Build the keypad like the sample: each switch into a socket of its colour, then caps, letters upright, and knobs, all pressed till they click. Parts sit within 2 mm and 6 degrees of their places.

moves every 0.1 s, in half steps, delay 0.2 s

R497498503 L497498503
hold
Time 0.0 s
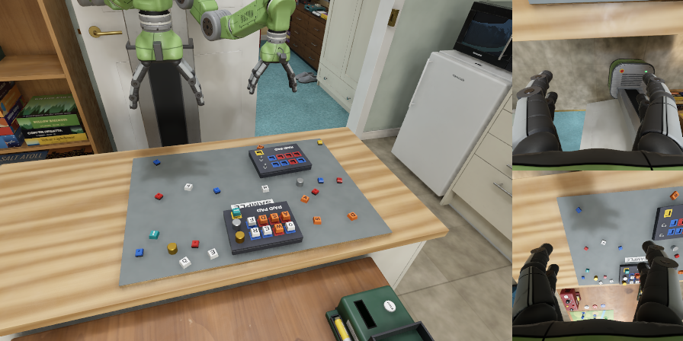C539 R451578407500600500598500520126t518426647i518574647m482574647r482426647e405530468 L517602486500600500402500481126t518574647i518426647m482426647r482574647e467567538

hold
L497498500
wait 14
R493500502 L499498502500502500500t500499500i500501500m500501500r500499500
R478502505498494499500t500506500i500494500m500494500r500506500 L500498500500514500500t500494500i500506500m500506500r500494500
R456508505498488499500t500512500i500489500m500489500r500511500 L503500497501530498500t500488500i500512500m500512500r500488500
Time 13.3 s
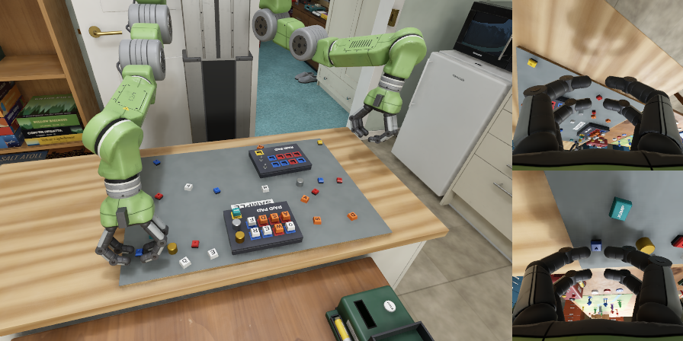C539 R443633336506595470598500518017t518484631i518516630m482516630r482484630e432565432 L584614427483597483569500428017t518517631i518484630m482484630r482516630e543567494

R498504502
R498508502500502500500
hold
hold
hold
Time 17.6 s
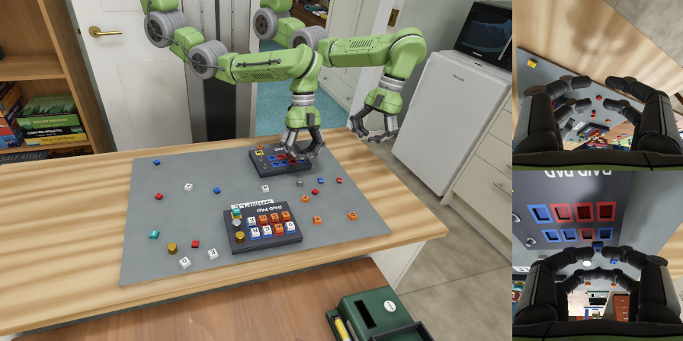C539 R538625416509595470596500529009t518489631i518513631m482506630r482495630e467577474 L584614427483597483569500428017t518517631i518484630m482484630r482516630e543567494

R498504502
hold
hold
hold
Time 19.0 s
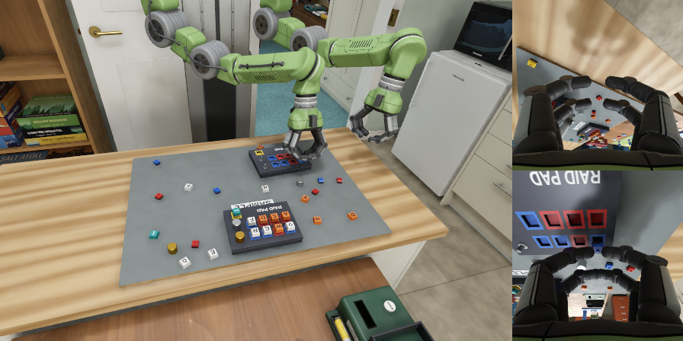C539 R539626417509595470595500530009t518489631i518513631m482506630r482495630e467577474 L584614427483597483569500428017t518517631i518484630m482484630r482516630e544567494

R495508503504496489500
hold
R496500501501498496500
hold
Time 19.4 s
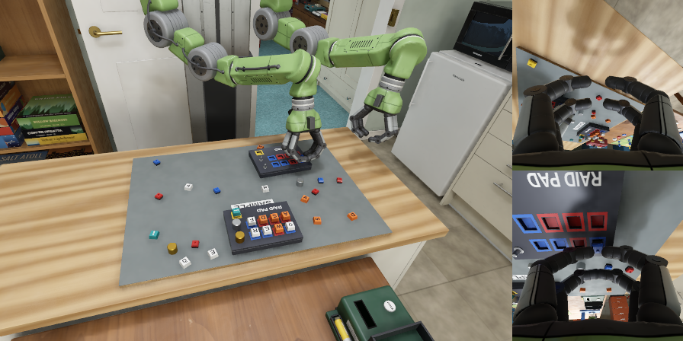C539 R539627417514595472595495531009t518489631i518513631m482506630r482495630e465579475 L584614427483597483569500428017t518517631i518484630m482484630r482516630e544567494

hold
hold
R500500502
R500504502
R498506502
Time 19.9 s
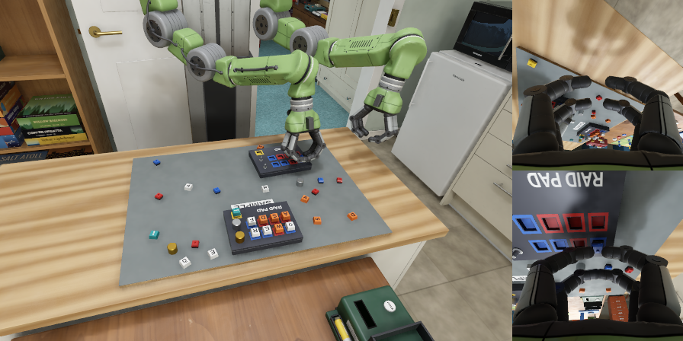C539 R539628417515595473595495532009t518489631i518513631m482506630r482495630e464579475 L584614427483597483569500428017t518517631i518484630m482484630r482516630e544567494

R498506502
R498506502
hold
hold
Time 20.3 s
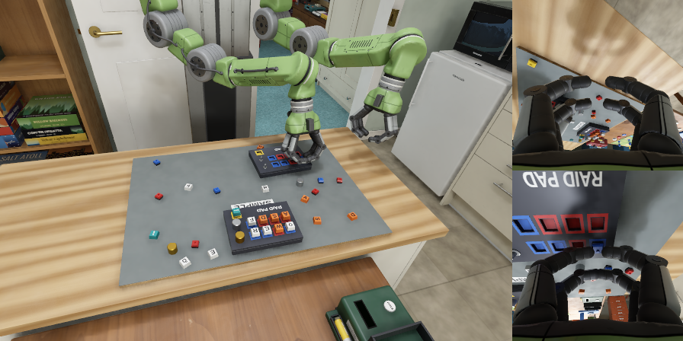C539 R539629417515595473595495532009t518489631i518513630m482506630r482495630e464580475 L584614427483597483569500428017t518517631i518484630m482484630r482516630e544567494

hold
Rt500509495
hold
hold
R495506503t500514491i500478485m500480486r500520485
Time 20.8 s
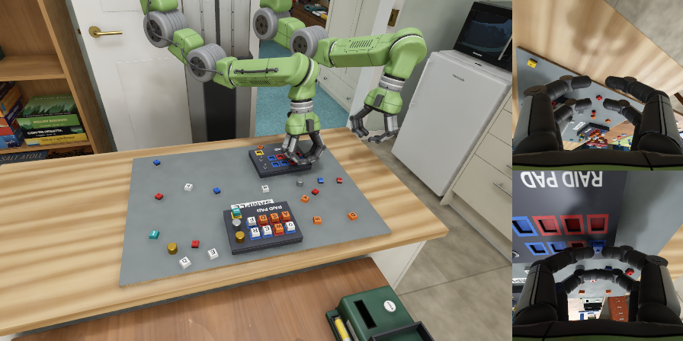C539 R539629417515595473595495532009t518489631i518513630m482506630r482495630e464580475 L584614427483597483569500428017t518517631i518484630m482484630r482516630e544567494

R493514505t500519487i500472478m500474479r500526478
R491522506i500471477m500473478r500527477
R488530508t500519487
R486534509t500520486i500471479
